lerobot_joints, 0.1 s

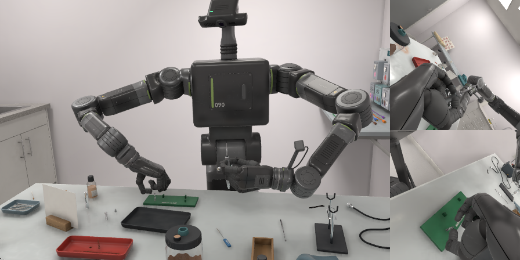R joints 44 71 -59 109 112 -68 -76, 324 -262 31, -1 6 -100, -18 98 6, 7, tips 17 31 106, 18 63 107, 6 43 74, -10 41 66, -21 39 59. L joints 79 27 -114 75 -147 -57 -40, 436 -43 176, -66 -73 17, -75 67 -1, 0, tips 18 -36 106, 19 -55 108, 7 -45 62, -11 -43 55, -23 -42 51. Torso joints 369. Base. Camera 1377 -72 502, -97 -5 -24, -4 100 -4
{"right_j1.pos": 43.8, "right_j2.pos": 71.2, "right_j3.pos": -58.8, "right_j4.pos": 109.0, "right_j5.pos": 112.1, "right_j6.pos": -67.8, "right_j7.pos": -75.9, "right_grip.pos": 7, "right_thumb_x.pos": 17.5, "right_thumb_y.pos": 31.0, "right_thumb_z.pos": 106.3, "right_index_x.pos": 17.9, "right_index_y.pos": 63.1, "right_index_z.pos": 107.4, "right_middle_x.pos": 6.2, "right_middle_y.pos": 43.3, "right_middle_z.pos": 73.7, "right_ring_x.pos": -9.5, "right_ring_y.pos": 40.6, "right_ring_z.pos": 65.9, "right_little_x.pos": -21.0, "right_little_y.pos": 39.3, "right_little_z.pos": 59.5, "left_j1.pos": 79.0, "left_j2.pos": 27.1, "left_j3.pos": -114.2, "left_j4.pos": 74.7, "left_j5.pos": -147.4, "left_j6.pos": -57.4, "left_j7.pos": -39.8, "left_grip.pos": 0, "left_thumb_x.pos": 17.8, "left_thumb_y.pos": -35.5, "left_thumb_z.pos": 105.7, "left_index_x.pos": 18.7, "left_index_y.pos": -55.0, "left_index_z.pos": 107.7, "left_middle_x.pos": 6.6, "left_middle_y.pos": -45.4, "left_middle_z.pos": 62.4, "left_ring_x.pos": -10.6, "left_ring_y.pos": -43.3, "left_ring_z.pos": 55.3, "left_little_x.pos": -22.5, "left_little_y.pos": -42.4, "left_little_z.pos": 50.9, "t1.pos": 369.2, "forward.pos": 0.0, "left.pos": 0.0, "turn_left.pos": 0.0}

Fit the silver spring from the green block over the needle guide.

{"right_j1.pos": 43.0, "right_j2.pos": 70.9, "right_j3.pos": -59.1, "right_j4.pos": 108.4, "right_j5.pos": 111.7, "right_j6.pos": -67.2, "right_j7.pos": -76.7, "right_grip.pos": 8, "right_thumb_x.pos": 17.5, "right_thumb_y.pos": 30.8, "right_thumb_z.pos": 106.4, "right_index_x.pos": 18.5, "right_index_y.pos": 62.3, "right_index_z.pos": 107.4, "right_middle_x.pos": 6.2, "right_middle_y.pos": 43.3, "right_middle_z.pos": 73.5, "right_ring_x.pos": -9.6, "right_ring_y.pos": 40.6, "right_ring_z.pos": 65.2, "right_little_x.pos": -20.7, "right_little_y.pos": 39.3, "right_little_z.pos": 59.4, "left_j1.pos": 79.0, "left_j2.pos": 27.2, "left_j3.pos": -114.2, "left_j4.pos": 74.7, "left_j5.pos": -147.4, "left_j6.pos": -57.4, "left_j7.pos": -39.8, "left_grip.pos": 0, "left_thumb_x.pos": 20.2, "left_thumb_y.pos": -55.5, "left_thumb_z.pos": 94.7, "left_index_x.pos": 23.9, "left_index_y.pos": -34.9, "left_index_z.pos": 89.8, "left_middle_x.pos": 6.6, "left_middle_y.pos": -45.4, "left_middle_z.pos": 61.9, "left_ring_x.pos": -10.8, "left_ring_y.pos": -43.5, "left_ring_z.pos": 54.9, "left_little_x.pos": -21.6, "left_little_y.pos": -42.1, "left_little_z.pos": 50.2, "t1.pos": 369.2, "forward.pos": 0.0, "left.pos": 0.0, "turn_left.pos": 0.0}
